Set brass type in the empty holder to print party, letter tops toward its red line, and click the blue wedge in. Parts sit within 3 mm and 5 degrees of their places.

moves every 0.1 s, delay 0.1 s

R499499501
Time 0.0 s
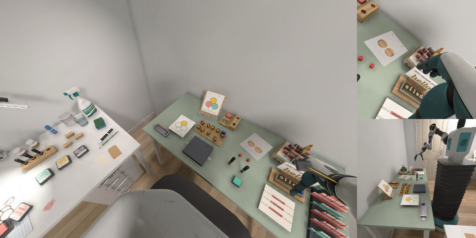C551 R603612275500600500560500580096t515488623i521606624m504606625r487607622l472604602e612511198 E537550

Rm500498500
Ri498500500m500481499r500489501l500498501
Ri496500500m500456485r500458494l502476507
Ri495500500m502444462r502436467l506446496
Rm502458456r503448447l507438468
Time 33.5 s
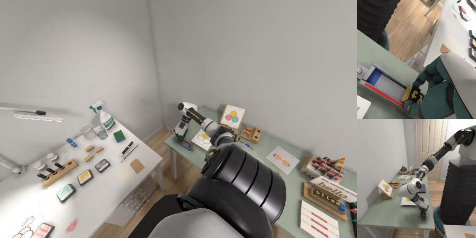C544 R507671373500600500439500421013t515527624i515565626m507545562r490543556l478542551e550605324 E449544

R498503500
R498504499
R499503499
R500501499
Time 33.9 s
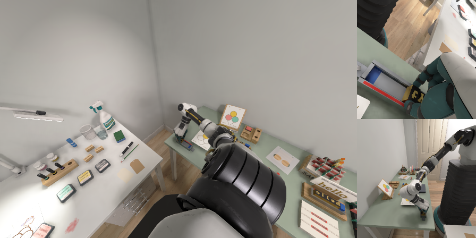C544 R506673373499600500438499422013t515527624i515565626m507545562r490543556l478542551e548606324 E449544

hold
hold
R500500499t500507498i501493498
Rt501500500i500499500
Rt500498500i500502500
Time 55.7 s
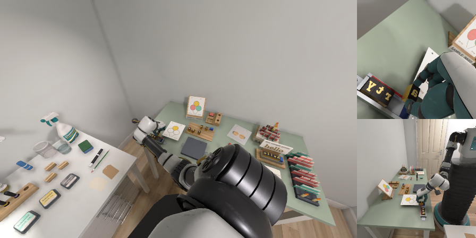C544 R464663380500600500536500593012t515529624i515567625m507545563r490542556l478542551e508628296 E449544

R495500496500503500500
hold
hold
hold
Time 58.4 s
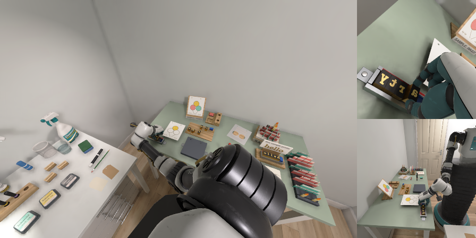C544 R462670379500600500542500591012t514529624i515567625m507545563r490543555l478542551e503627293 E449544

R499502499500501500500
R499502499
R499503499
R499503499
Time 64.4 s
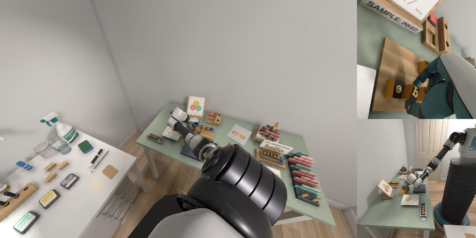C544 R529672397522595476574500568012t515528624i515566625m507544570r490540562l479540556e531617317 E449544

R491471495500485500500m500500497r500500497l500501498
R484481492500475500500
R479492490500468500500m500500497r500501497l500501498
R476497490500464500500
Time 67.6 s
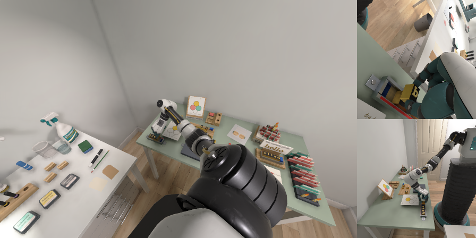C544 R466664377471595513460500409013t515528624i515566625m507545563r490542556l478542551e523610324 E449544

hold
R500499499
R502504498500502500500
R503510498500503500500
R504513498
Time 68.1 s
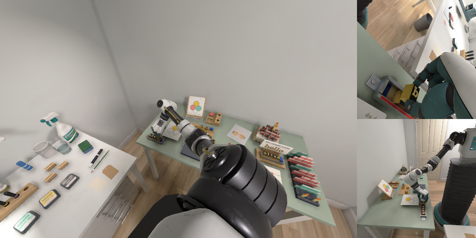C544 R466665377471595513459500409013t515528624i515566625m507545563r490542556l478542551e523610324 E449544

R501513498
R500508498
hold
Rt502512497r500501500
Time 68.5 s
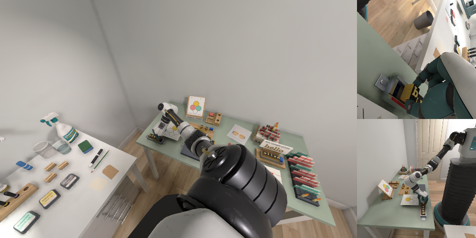C544 R467670376471595513457500410013t515528624i515566625m507545563r490542556l478542551e522611323 E449544

hold
hold
R500499499
R499501499
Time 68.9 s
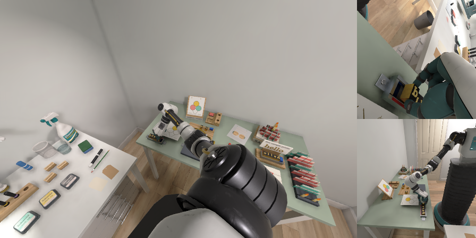C544 R467670376471595514457500410012t516528624i515566625m507545563r490543556l478542551e522611323 E449544

R499503499
R499503499
R499503499
R499503499
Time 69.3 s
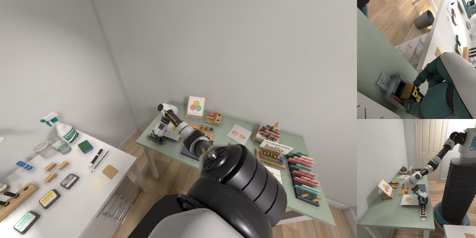C544 R467672377471595514457500410012t516528624i515566625m507545563r490543556l478542551e521611323 E449544

R500503499
hold
hold
Rt501510498i501490498
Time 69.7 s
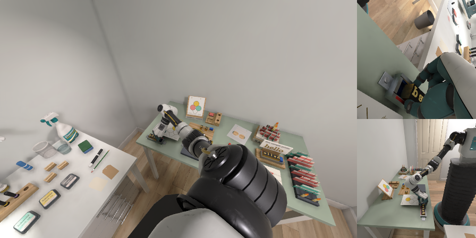C544 R466674377471595514457500410013t516528624i515566625m507545563r490543556l478542551e520611324 E449544

Rt500504499i500496499
Rt500499500i500501500
Rt500497500i500503500
hold
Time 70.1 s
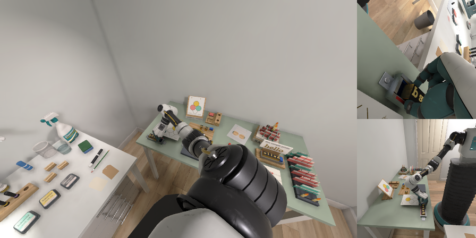C544 R466674377471595513457500410014t516527624i515567625m507545563r490543556l478542551e519611324 E449544

hold
R500499498
R500493498i500502501
R500484498i500503501
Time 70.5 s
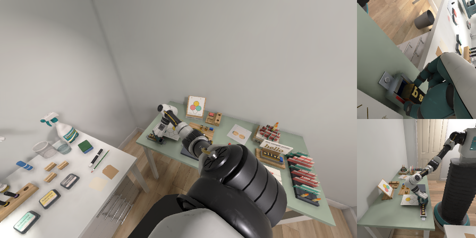C544 R466674377471595514457500410017t515525624i515568625m507545563r490543556l478542551e520611324 E449544

R506474503500505499500t500499500i500501500m500499503r500499502l500499502
R515470506499512498500t500498500m500498507r500497504l500499503
R527476512497521496500m500498507r500498506l501498506
R537486518496530495500m499499507r500499503l500500504
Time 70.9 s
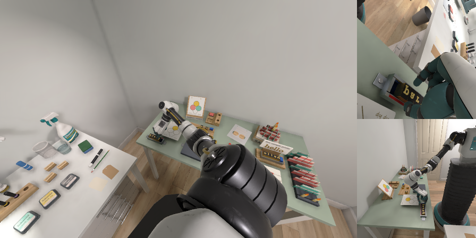C544 R470664379475595516448500415018t515524624i515570625m507544567r490541559l478541553e531610325 E449544

R542494522495535494500m500500502r500500502l500500502
R541497522494535495500m500500502r500500502l500500502
R533498518495529497500m500500502
R523498512496520498500r500500502
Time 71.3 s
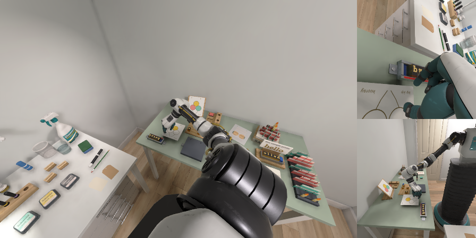C544 R485663387488598517418500443018t515523624i515570625m507543571r490540562l478540556e544606325 E449544

R512498506498510499500m500500502r500500502l500500502
Rm500501502r500500502
Rr500500502l501500501
Rl501499501
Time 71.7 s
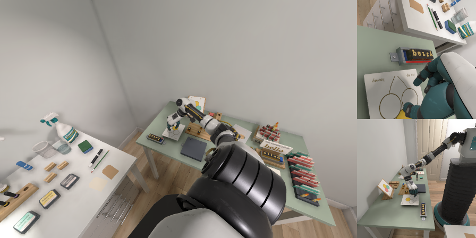C544 R491662391493599515409500459018t515523624i515570625m507543573r490540565l478540559e550603326 E449544

hold
B499499499
B495496497
B488490494
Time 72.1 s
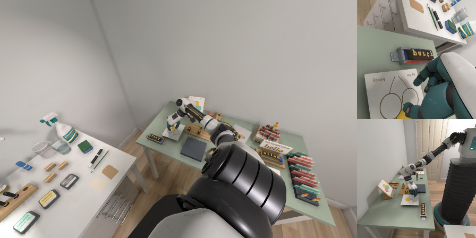C544 R492663391493599515409500459019t515523624i515570625m507544574r490540566l479539560e551603326 E449544

B481484491
B476480489
B473477487
B471475486
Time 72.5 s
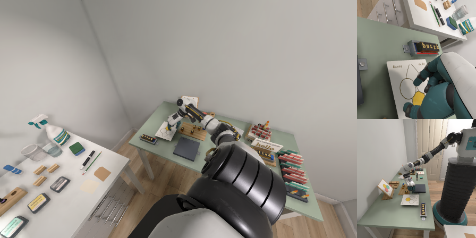C544 R492663391493599515409500459019t515523624i515570625m507544574r490540566l479539560e549602326 E449544

B470475485
B473478487
B476481488
B482485491
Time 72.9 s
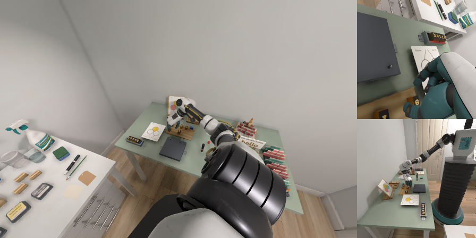C544 R491662390493599515409500459019t515523624i515570625m507544574r490540566l479539560e547603326 E449544

B488490494
hold
hold
hold
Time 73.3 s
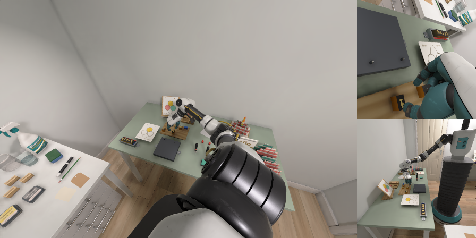C544 R490662390493599515409500459019t515523624i515570625m507544574r490540566l479539560e549603325 E449544

hold
hold
R503499499500501500500
hold
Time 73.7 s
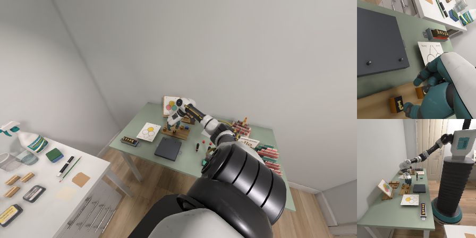C544 R492663391493599515409500459019t515523624i515570625m507544574r490540566l479539560e551603326 E449544

hold
hold
R506498503499505499500
R514497508497512499500t500505499i501496499m500500499r500500499l500500499
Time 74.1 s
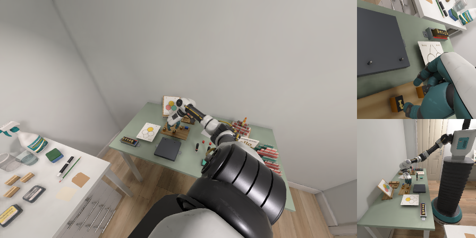C544 R492663391494599515408500462019t515523624i515570625m507544574r490540566l479539560e551602326 E449544

R528497515495523499500t499500500i500501500m499500500r499500500l500500499
R539497521493531499500t500504499i501496499m500500499r500500499
R546498525492536499500t501508499i501493499m500500497r500500497l500501498
R544498525492536500500t501511498i501489498l501500497
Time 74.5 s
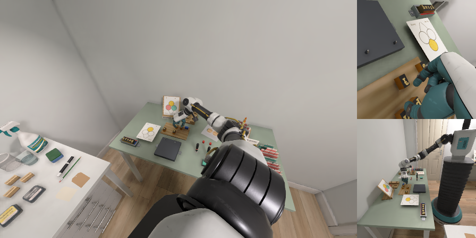C544 R504662397499600508400500493015t515526624i516568625m506544574r490540565l479539559e557598326 E449544

R534498519494528500500t501510498i501491498m500500497r500500497l501501497
R522497512496518500500t499492502i499507502m500500502r500500502l500500502
R510498505499509500500t499489502r500500502l500500502
hold
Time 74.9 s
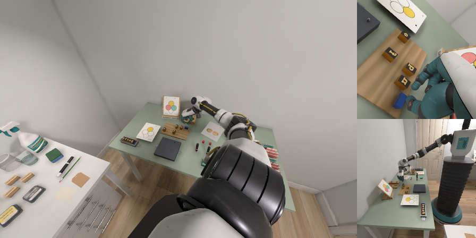C544 R516662405500600500404500528008t516531623i516564624m506543572r490540564l479540558e563592327 E449544

Rm500500502r500500502l500500501
R499497499500500500500t500499500
hold
R500498498
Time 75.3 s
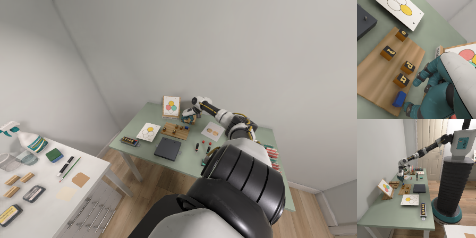C544 R517662405500600500404500529018t515524624i515570626m506543574r490540566l478539559e563592327 E449544

hold
hold
R500503498501502500500
R501509498501503500500
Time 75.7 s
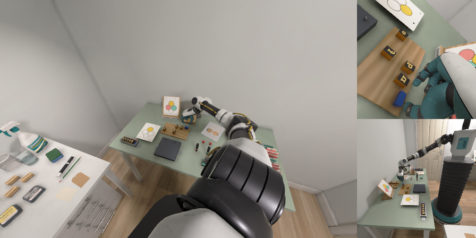C544 R517662405500600500404500530018t515524624i515570626m506543574r490540566l478539559e564591327 E449544

R501519498
R500525499500501500500
R499524498
R499516498
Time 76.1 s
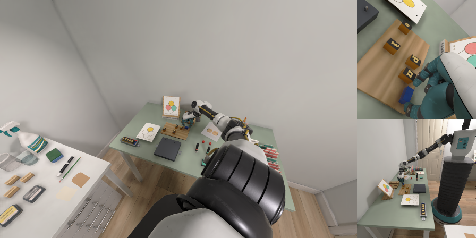C544 R517671405500600500405500532018t515524624i515570626m506543574r490540566l478539559e560596326 E449544

R500506498
hold
hold
hold
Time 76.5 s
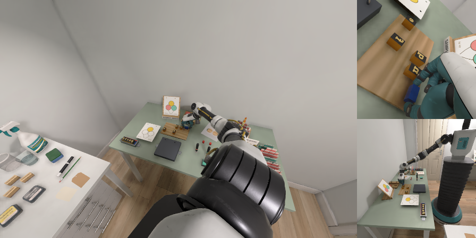C544 R517674405500600500405500532018t515524624i515570626m506543574r490540566l478539559e557599325 E449544

hold
hold
R499497499
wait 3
Rt500505500i500494500
hold
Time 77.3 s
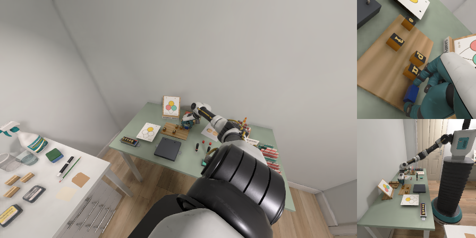C544 R517674405500600500405500532017t515524624i515570626m506543574r490540566l478539559e557599325 E449544

Rt500505500i500494500
Rt500502500i500496499
Rt501507498i501492497m500500498r500500498l501500499
Rt501512497i502487496m500500497r500500497l501500497
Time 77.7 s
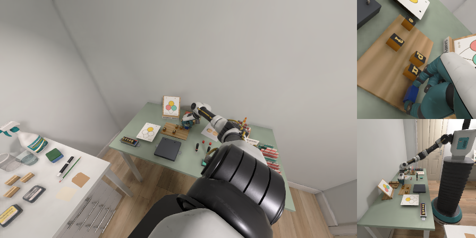C544 R517674405500600500405500532013t515526625i515566626m506543574r490540566l478539559e557599325 E449544

R500494498t501514496i502487496m500500497
R499485498m500500497r500500497
R494476497500503499500m500500497r500500497l500500498
R483470493500508499500m500500497l500500498
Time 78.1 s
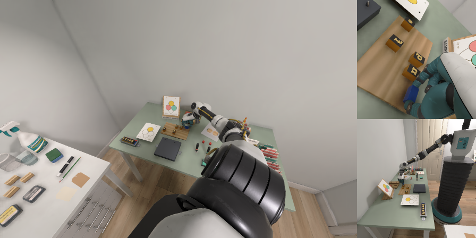C544 R517672405500600500405500532012t515527624i516565625m507544571r490540563l479539556e559598325 E449544

R471474487500514500500m500500497r500500497l500501498
R460485482500519500500
R454495481500522501500m500500497r500501497l500501498
R449498480500524501500
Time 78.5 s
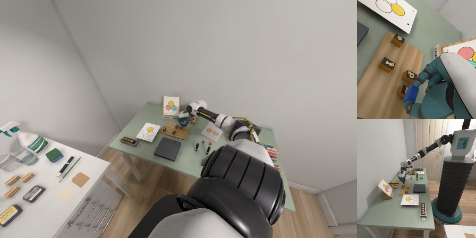C544 R507663401501600500412501547012t515528624i516565625m507544568r490540560l479540554e566595322 E449544

R447498481500525500500m500500497r500501498l500501498
R445498480500526500500
R442498479501528500500m500501498r499501499l500501498
R438499477501530500500
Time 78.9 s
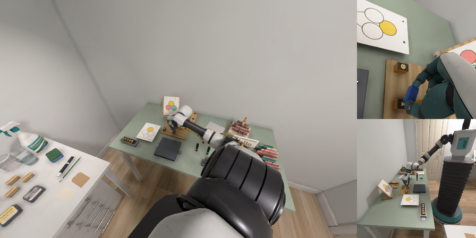C544 R484663392500600499437501577012t515528624i516565625m507544564r490541557l478541552e547618310 E449544

R433499475501532499500
R431499474500533499500m500501499r500501499
R428499473500535499500
R428499473500535499500
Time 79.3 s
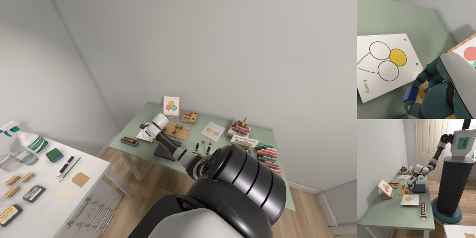C544 R461663384500600500471500596012t515528624i516565625m507545563r490542557l478542551e519628299 E449544

R432499474500532499500
R437499476501530499500
R450499480501524499500
R466499485501517500500
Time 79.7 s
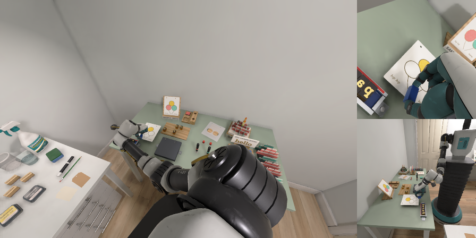C544 R431663373501600499521501598013t515528624i516565625m507545563r490542556l478542551e480617291 E449544

R483499492501509500500
R494499496
hold
hold
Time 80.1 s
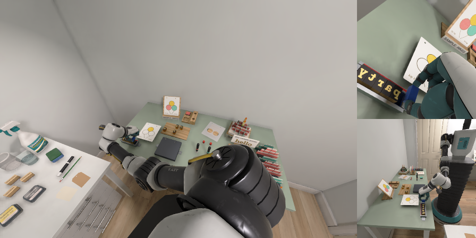C544 R424663370501600500532499595013t515528624i516565625m507545563r490542556l478542551e475613291 E449544

R500499499
hold
R500499499
R501505499499501501500
R502511499499502501500
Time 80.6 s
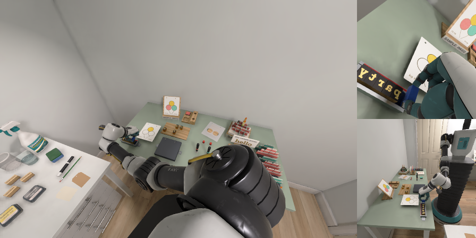C544 R424664370501600500532500595013t515528624i516565625m507545563r490542556l478542551e475613291 E449544

R502514500
R501513499
R500507499
R500502499500500500500
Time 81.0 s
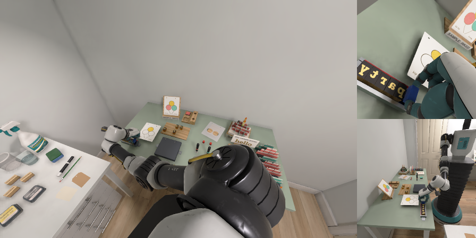C544 R424670370500600499533501594013t515528624i516565625m507545563r490542556l478542551e475613292 E449544

hold
hold
hold
R500499498
R500500498501499500500
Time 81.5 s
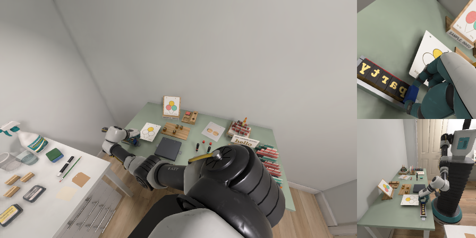C544 R424670370500600499534501594013t515528624i516565625m507545563r490542556l478542551e475613293 E449544

R500502498
R500503498
R500503499
R500502499
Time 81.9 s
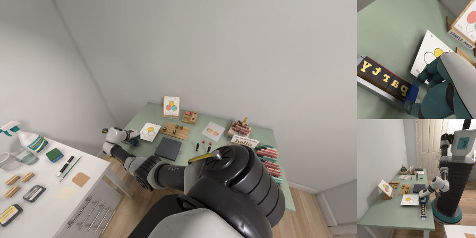C544 R424672370500600500533500595013t515528624i516565625m507545563r490542556l478542551e475613292 E449544

R500501499
hold
hold
hold
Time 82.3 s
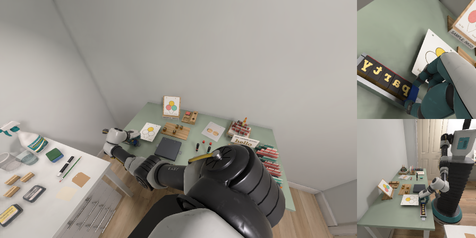C544 R424673370500600500533500595013t515528624i516565625m507545563r490542556l478542551e475613293 E449544

Rt501507499i501494499
Rt500501500i500500501
Rt500498500i500502500
Rt500496500i500502500
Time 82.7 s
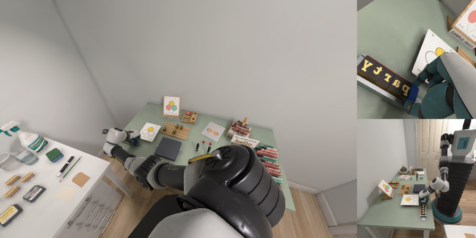C544 R424673370500600500533500595014t515527624i515567626m507545563r490542556l478542551e475613293 E449544

Ri500502499
hold
Rm500499505r500498503l500499501
Rm500499506r500498506l501498505
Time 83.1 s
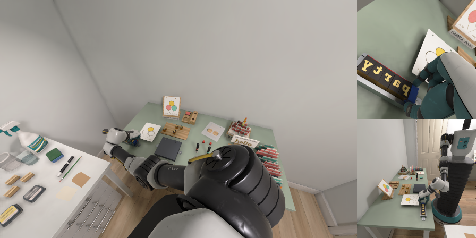C544 R424673370500600500533500595018t515524624i515569625m507545563r490542556l478542551e475613293 E449544

R501497499m500500506r500500505l500498504
R501495499i500501500m500500506r500500503l501498506
R501492499m500500502r500500502
R501490498m499500502r500500502l501500504
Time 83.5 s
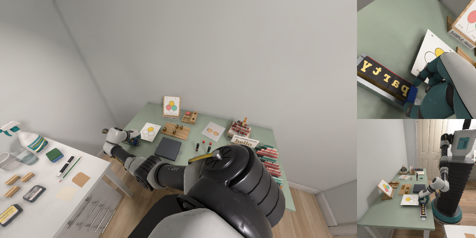C544 R424671370500600500533500594019t515524624i515570625m507544571r490541562l479539557e476613292 E449544

R500491498m499500502r500500502l500500502
Rr500500502
R500497499m500500502r500500502l500500501
Rr500500502
